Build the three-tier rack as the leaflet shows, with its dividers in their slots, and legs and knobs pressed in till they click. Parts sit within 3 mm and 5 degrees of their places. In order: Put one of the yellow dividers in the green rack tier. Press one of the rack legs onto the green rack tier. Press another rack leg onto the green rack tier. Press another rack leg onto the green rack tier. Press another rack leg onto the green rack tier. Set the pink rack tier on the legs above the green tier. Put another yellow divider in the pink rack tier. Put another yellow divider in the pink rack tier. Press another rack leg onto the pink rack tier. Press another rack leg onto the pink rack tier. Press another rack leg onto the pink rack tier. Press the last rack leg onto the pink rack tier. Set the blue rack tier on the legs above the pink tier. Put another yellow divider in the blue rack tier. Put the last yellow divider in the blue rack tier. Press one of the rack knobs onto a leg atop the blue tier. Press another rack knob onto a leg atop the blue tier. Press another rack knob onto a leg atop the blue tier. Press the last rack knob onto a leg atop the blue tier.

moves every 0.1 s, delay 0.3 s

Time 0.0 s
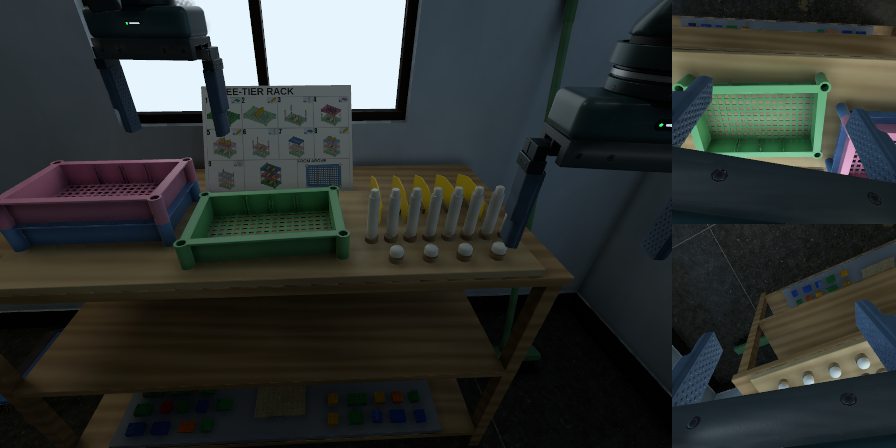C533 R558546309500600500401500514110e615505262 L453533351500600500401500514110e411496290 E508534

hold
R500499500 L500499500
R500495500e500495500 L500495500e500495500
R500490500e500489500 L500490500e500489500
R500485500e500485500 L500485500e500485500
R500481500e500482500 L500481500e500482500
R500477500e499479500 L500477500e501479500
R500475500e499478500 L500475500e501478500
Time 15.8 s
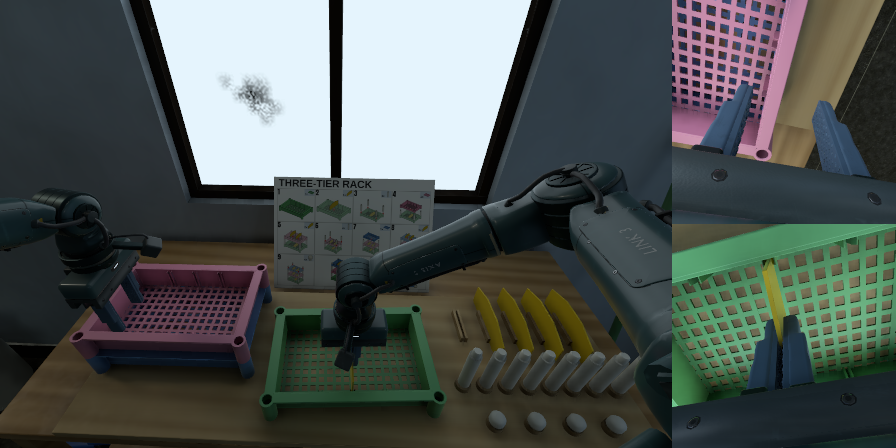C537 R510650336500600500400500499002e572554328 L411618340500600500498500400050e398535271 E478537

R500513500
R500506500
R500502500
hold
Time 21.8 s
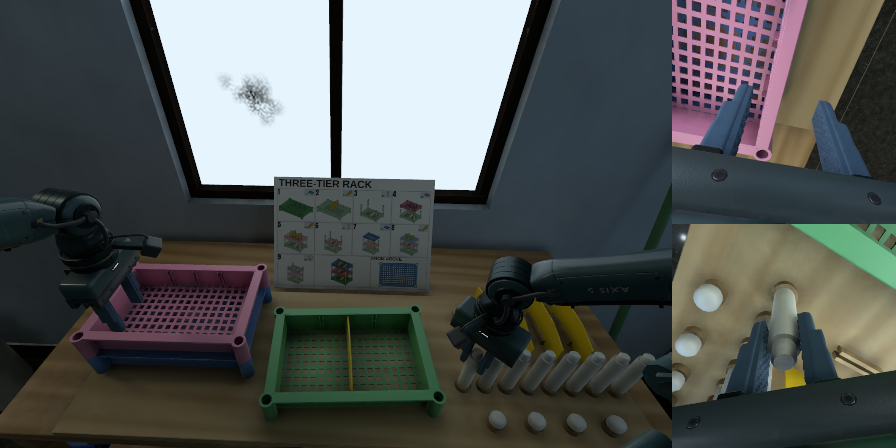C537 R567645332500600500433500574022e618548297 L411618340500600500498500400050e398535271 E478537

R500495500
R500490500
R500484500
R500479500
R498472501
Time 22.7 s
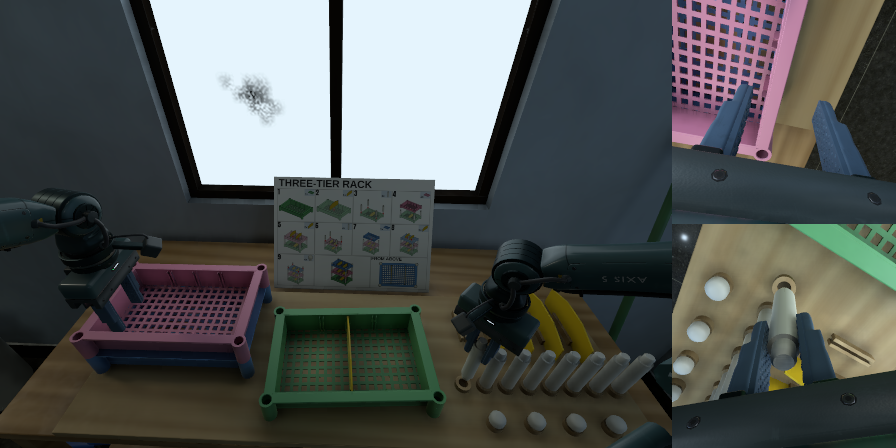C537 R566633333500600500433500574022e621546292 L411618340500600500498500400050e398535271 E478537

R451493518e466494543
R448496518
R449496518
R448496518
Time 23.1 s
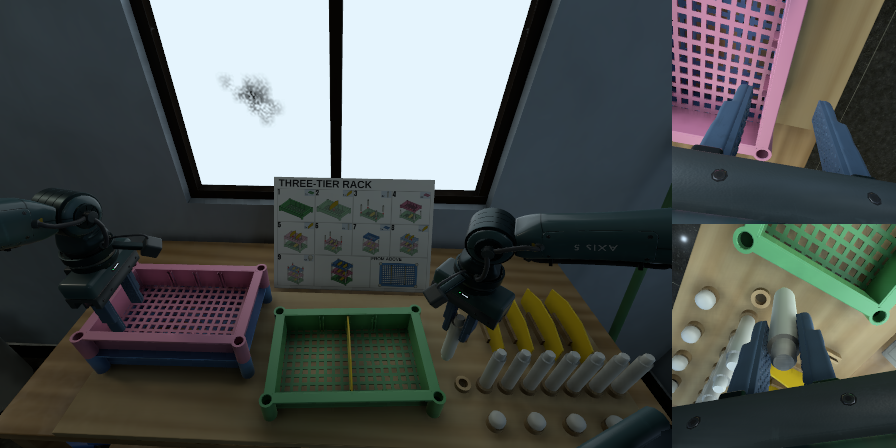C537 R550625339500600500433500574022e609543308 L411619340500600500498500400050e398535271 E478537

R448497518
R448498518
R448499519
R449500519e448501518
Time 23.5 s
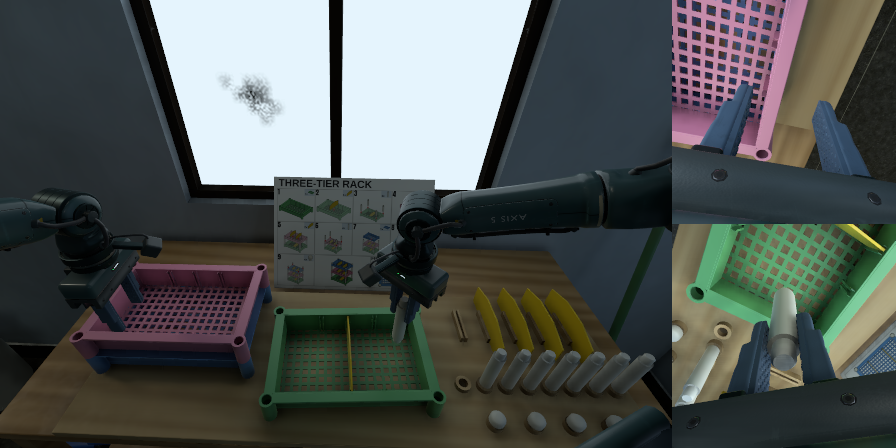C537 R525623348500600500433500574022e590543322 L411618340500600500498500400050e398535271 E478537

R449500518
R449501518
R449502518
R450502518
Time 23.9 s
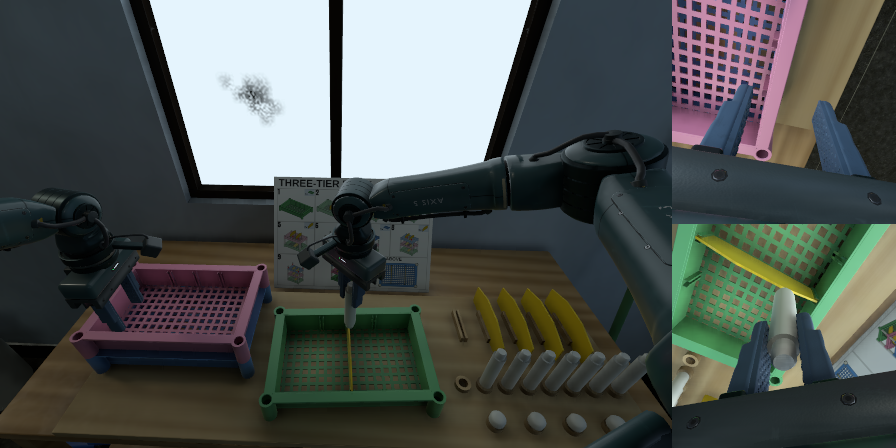C537 R504623355500600500433501574022e567544330 L411618340500600500498500400050e398535271 E478537

R455501516
R465501513
R476501509
R489501505
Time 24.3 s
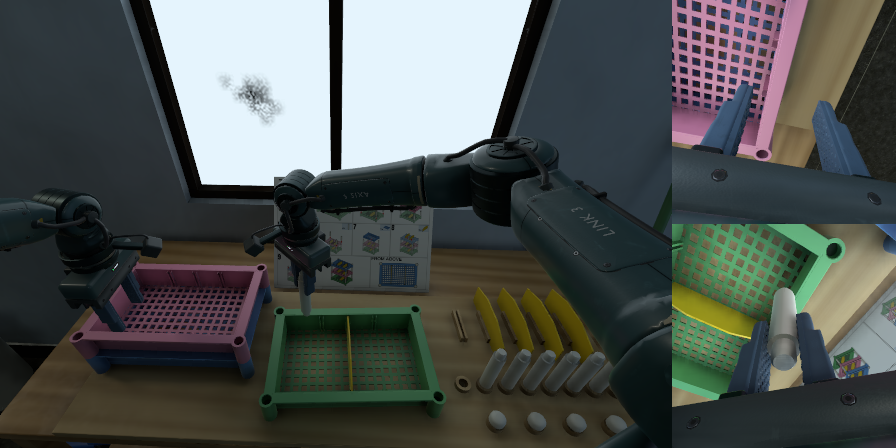C537 R482624363500600499433501574022e544548331 L411619340500600500498500400050e398535271 E478537

R497500502
hold
hold
R498504503
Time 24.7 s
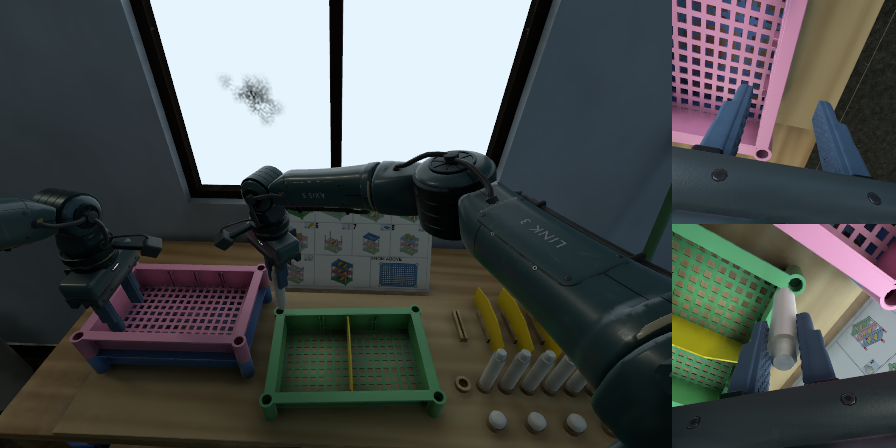C537 R473624366500600500433500574022e536550329 L411619340500600500498500400050e398535271 E478537

R495508506500500499500
R494511506
R495512504
R498512503500500500500
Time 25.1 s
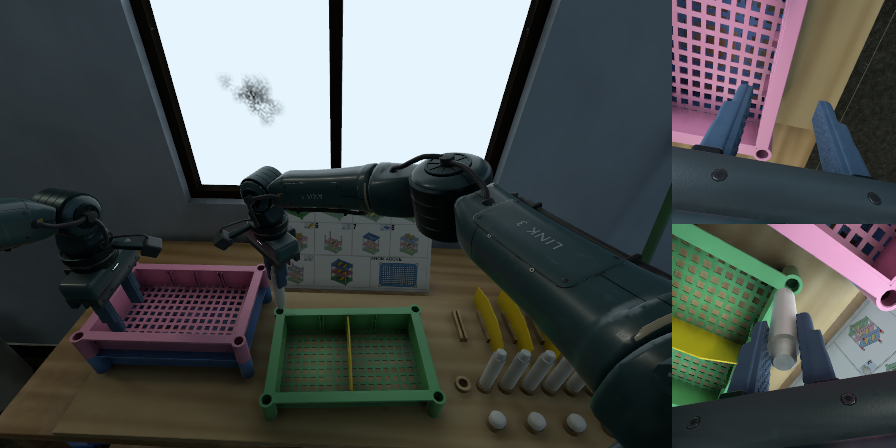C537 R472626368500600500433500574022e533551328 L411619340500600500498500400050e398536272 E478537

R500512501
R500513500
R500514500
R500515500
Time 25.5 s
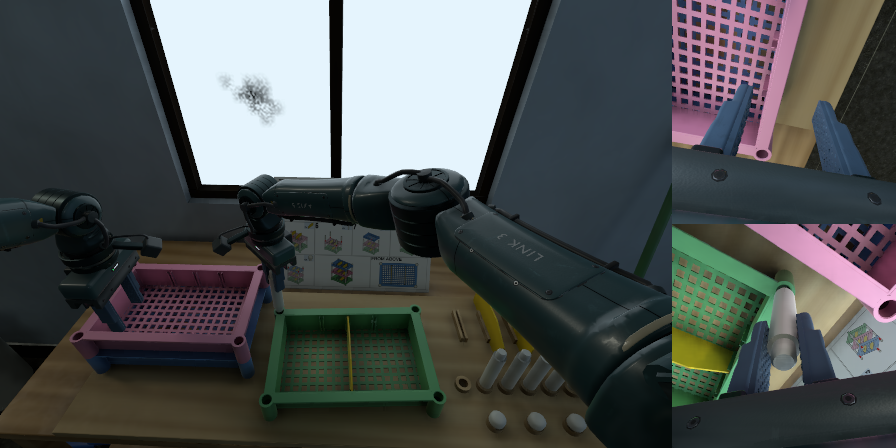C537 R471631369501600500433501574022e529555327 L411619340500600500498500400050e398535271 E478537

R500514500
R500519500
R500523500
hold
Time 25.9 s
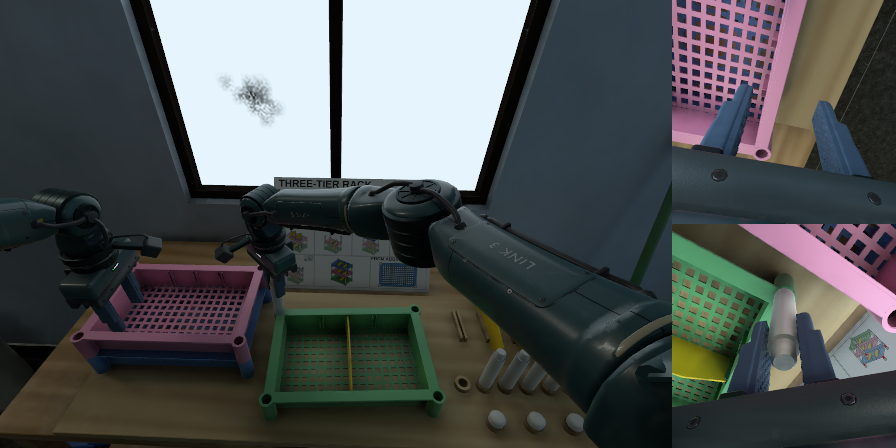C536 R471635370501600500433501574022e527558327 L411618341500600500498500400050e397536273 E478537

hold
hold
R500513500
R500503500500500500510
R500501500
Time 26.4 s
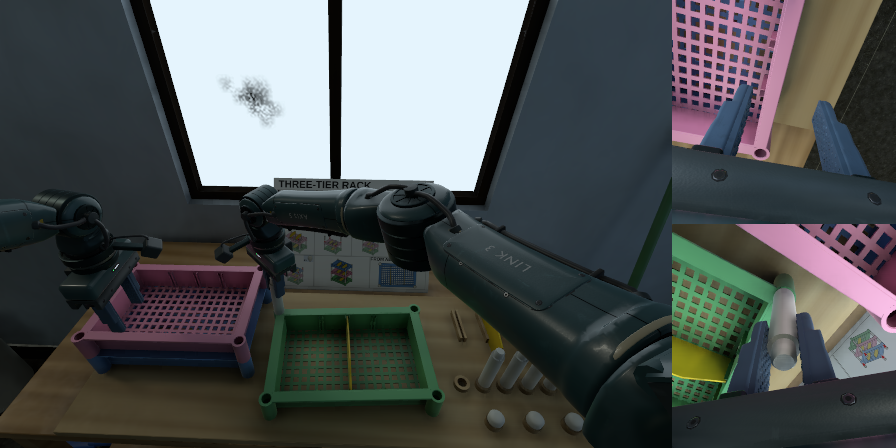C536 R471635370501600500433501574022e526558326 L411618341500600501498501400050e397536273 E478537

R500501500
hold
R500498500
R500496501
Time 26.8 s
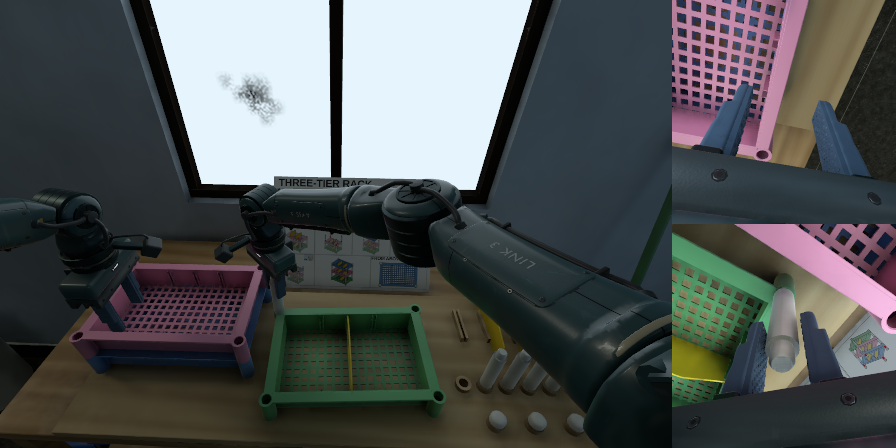C537 R471635369501600499433501574032e528557326 L411619340500600500498500400050e398535271 E478537

R500492501
R500487500
R500483500
R500479500
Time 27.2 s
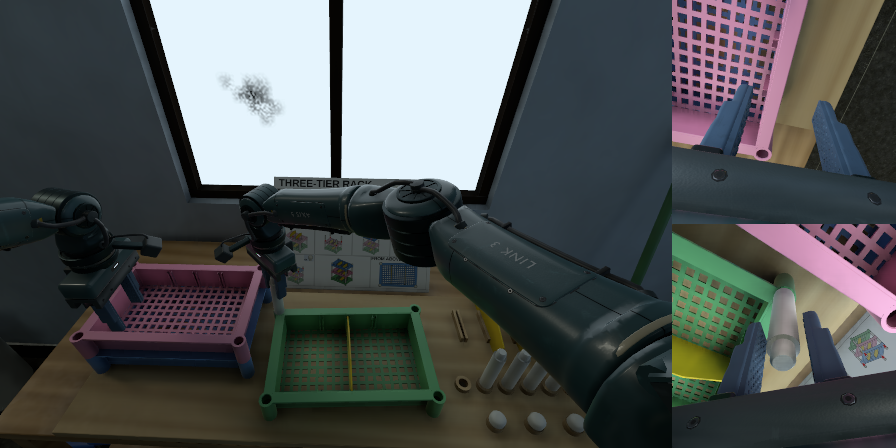C537 R471633369501600500433501574032e528556326 L411618340500600500498500400050e398535271 E478537

R501477499500500500508
R507479497
R515483495
R529491491
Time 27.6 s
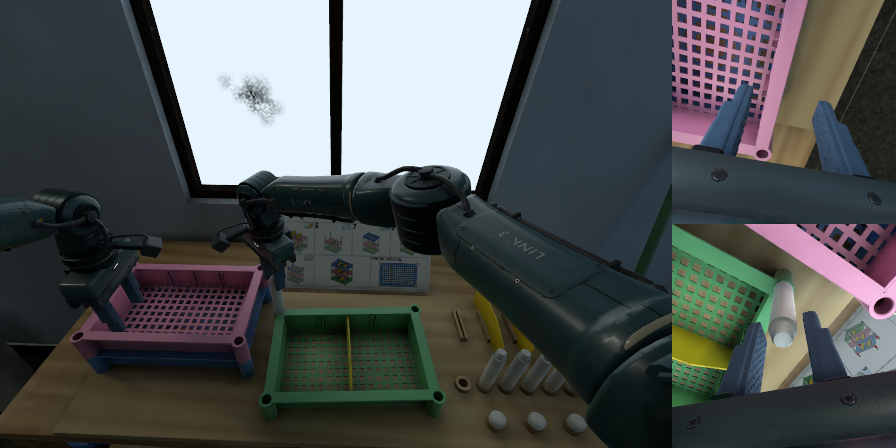C537 R471625369501600500433501574032e531551328 L411619340500600500498500400050e398535271 E478537

R541498487
R548502484
R551504483e553491501
R552505482
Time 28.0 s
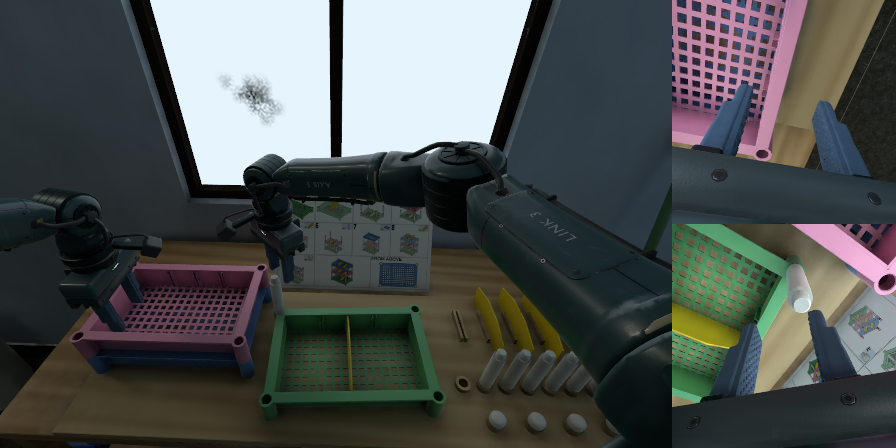C537 R480619366501600500433500574040e547546331 L411619340501600500498500400050e398536271 E478537

R552506482
R551506483
R551507482
R552506482
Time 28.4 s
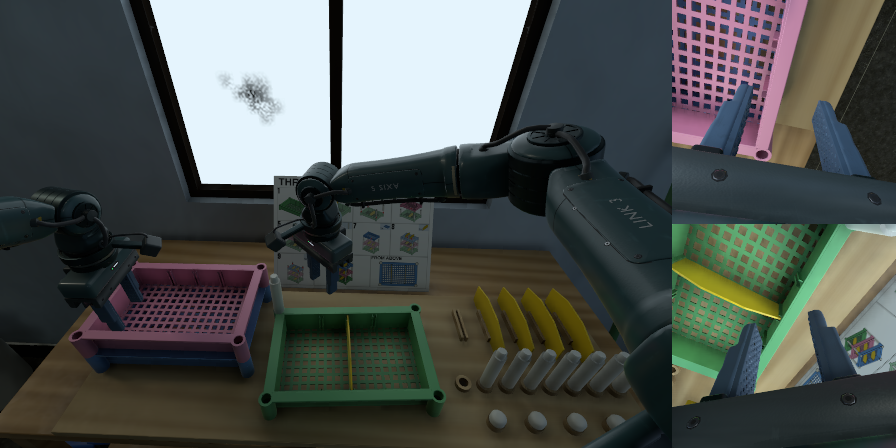C537 R503620358500600500433500574040e571542330 L411618340501600500498500400050e398535271 E478537

R552506483
R551506483
R551506483
R552506483e541499467
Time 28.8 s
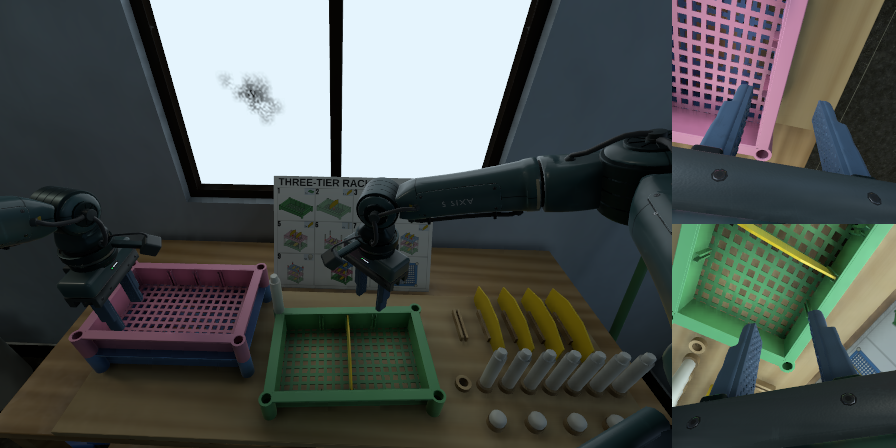C537 R525623350500600500433500574040e592543321 L411618340501600500498500400050e398535271 E478537

R552507482500500500500
R551506483
R551506483
R549506484
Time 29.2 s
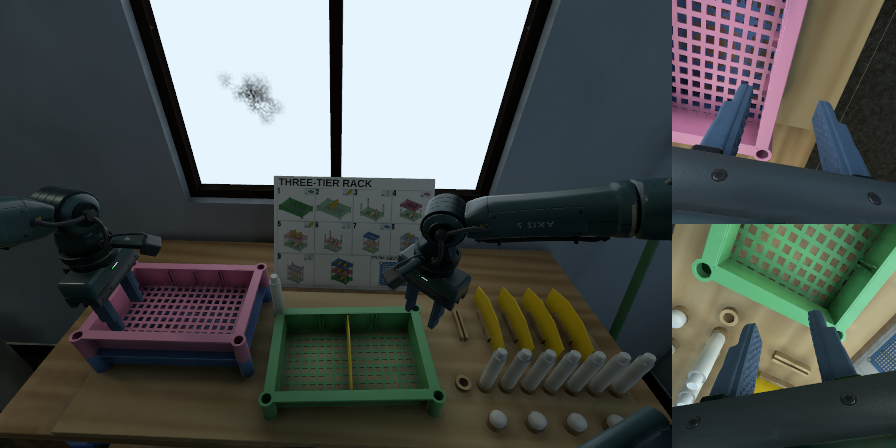C537 R548626343500600500433500574040e611544306 L411618340501600500498500400050e398535271 E478537

R545507485
R533509489
R522510493
R510507497500500500500
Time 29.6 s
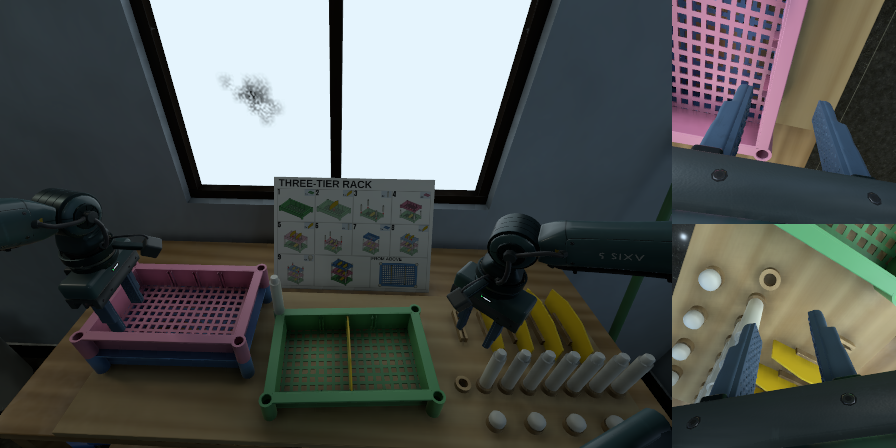C537 R570629335500600500433500574040e623545288 L411619340500600500498500400050e398536272 E478537

hold
hold
hold
hold
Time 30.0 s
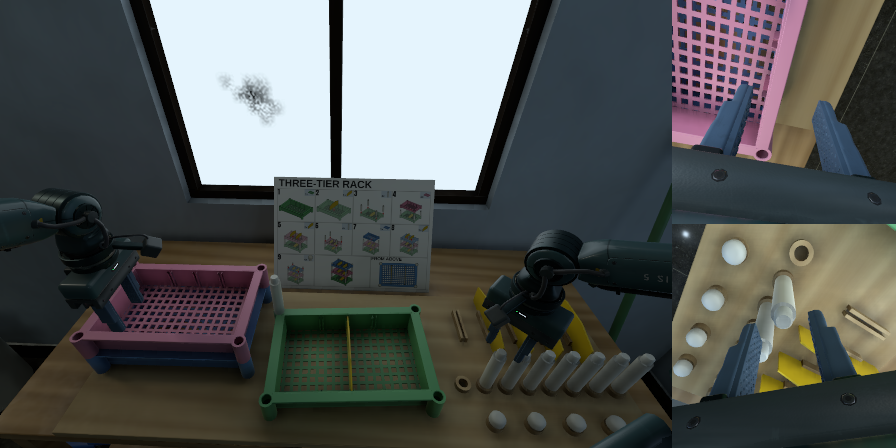C537 R578632332500600500433500574040e625545284 L411619340500600500498500400050e398536271 E478537

R500508500
R500517499
R500521499
R500522499
R500519499
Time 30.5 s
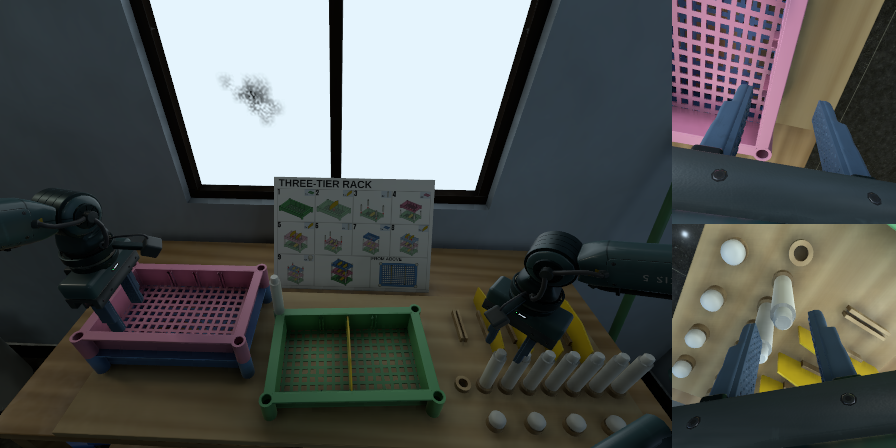C537 R578635332500600500433500574040e624546285 L411619340500600500498500400050e398535272 E478537

R500515500
R500508500
hold
hold
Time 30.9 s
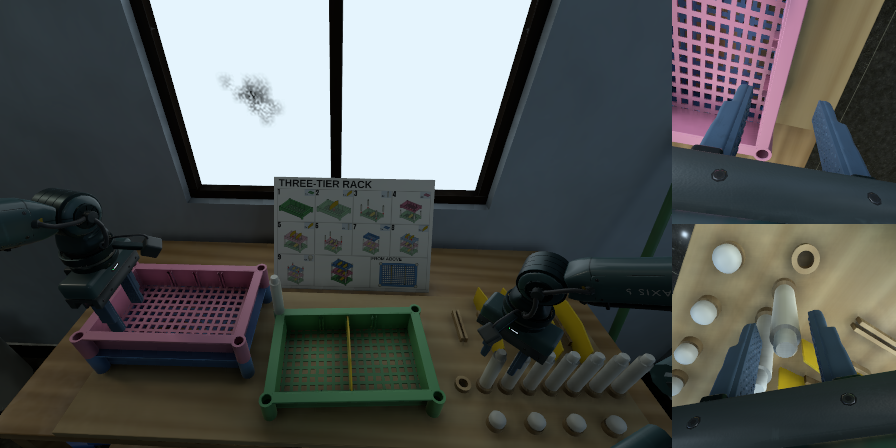C537 R578643332500600500433500574040e622546289 L411619340500600500498500400050e398535271 E478537

R500500500500500500460
hold
hold
hold
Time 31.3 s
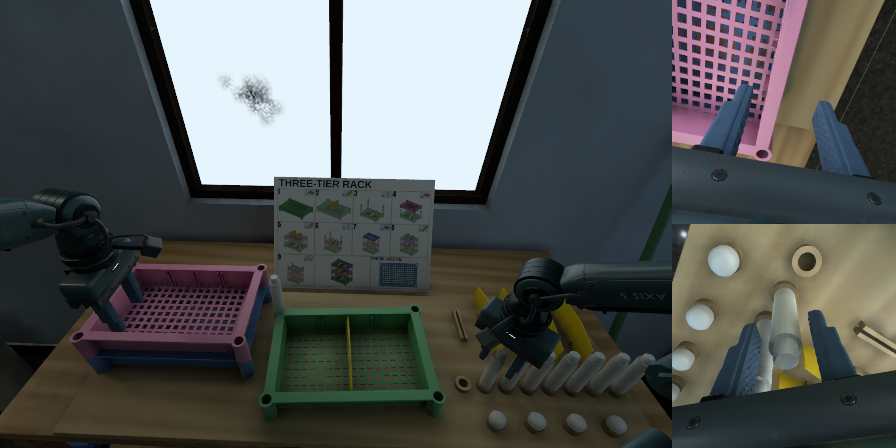C537 R578645332500600500433500574038e622547290 L411619340500600500498500400050e398535272 E478537

hold
hold
R500499500
R500495500
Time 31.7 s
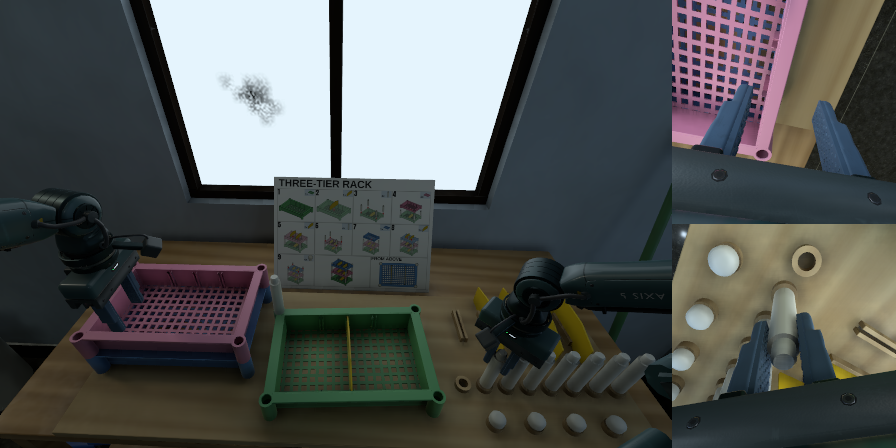C537 R578645332500600500433500574022e622547290 L411619340500600500498500400050e398536272 E478537

R500490500
R500484500
R499478500
R496474500
R491473499
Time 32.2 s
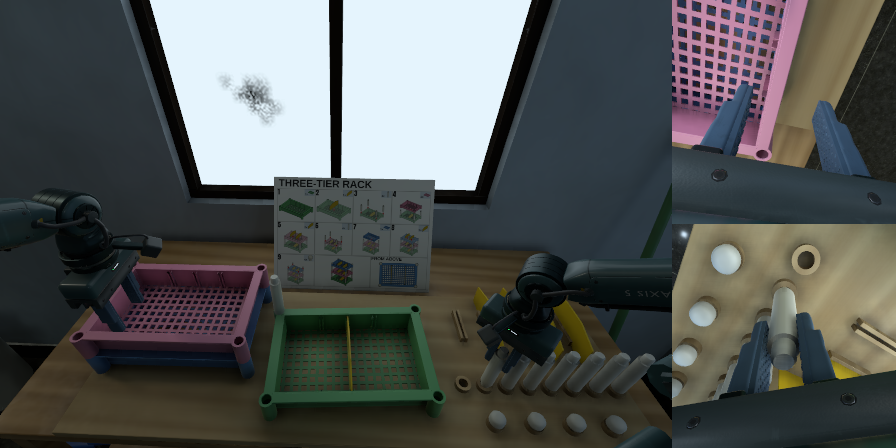C537 R578641332500600500433500574022e623546287 L411619340500600500498500400050e398536271 E478537

R478477497
R464483495
R455488494
R450491493e481498536
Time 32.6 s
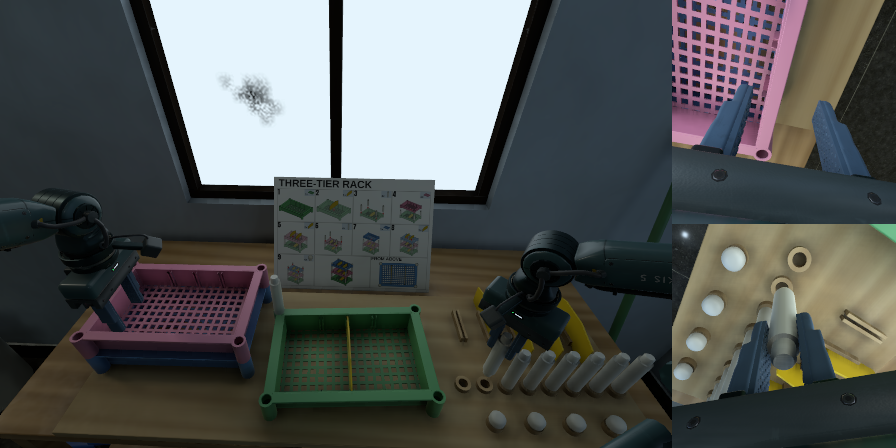C537 R573629331500600500433500574022e624545286 L411618340500600500498500400050e398536272 E478537

R450494492e475497539
R450496492e471497539
R449496492e466498539
R450496492e461497538
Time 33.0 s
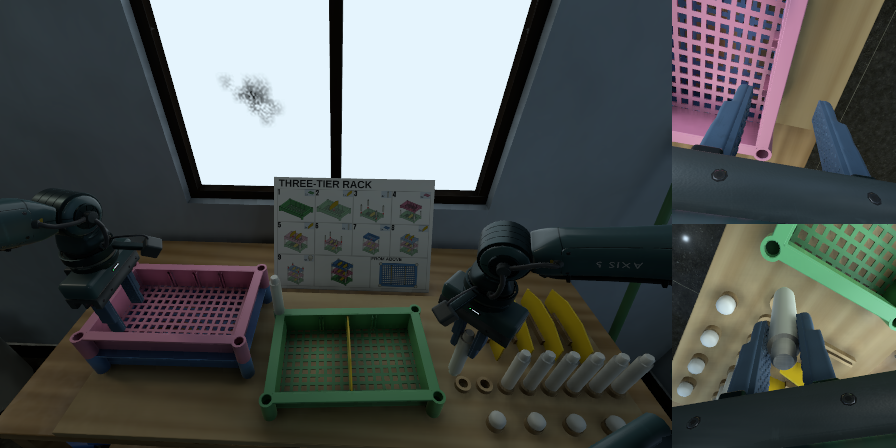C537 R549625328501600500433500574022e616544300 L411619340500600500498500400050e398535272 E478537

R449497492
R450497493
R450498493
R450499493
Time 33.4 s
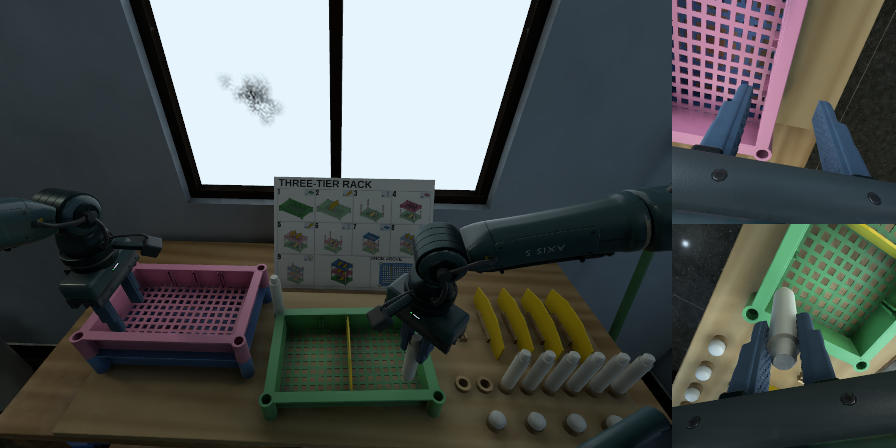C537 R529624325501600500433500574022e599543317 L411618340500600500498500400050e398535271 E478537

R450500493e451503520
R448501492e448502517
R448501493e448502513
R449501494
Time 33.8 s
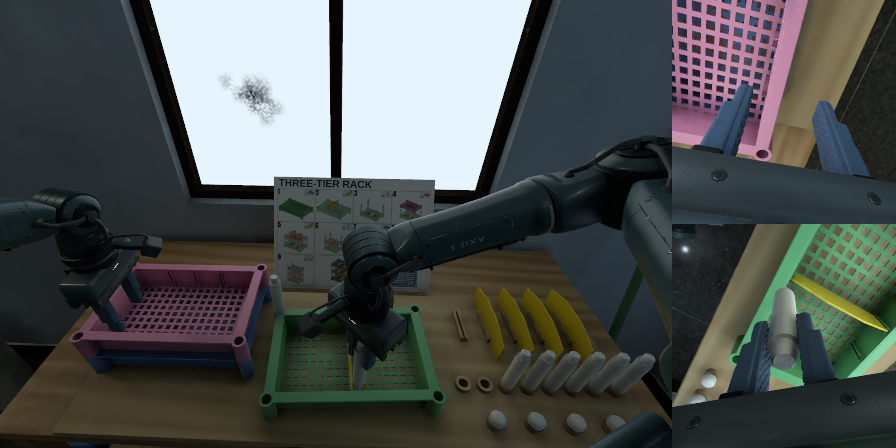C537 R507623322500600500433500574022e578545328 L411619340500600500498500400050e398536271 E478537

R452501493499500500500
R458501493
R467501495
R477501497
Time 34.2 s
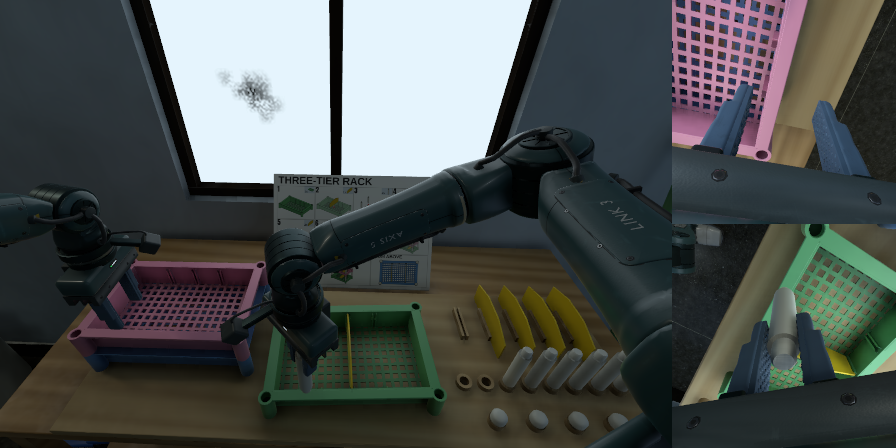C537 R482622319501600499433501574022e555545332 L411617340500600500498500400050e398534271 E478537

R489500499
R497500500
hold
hold
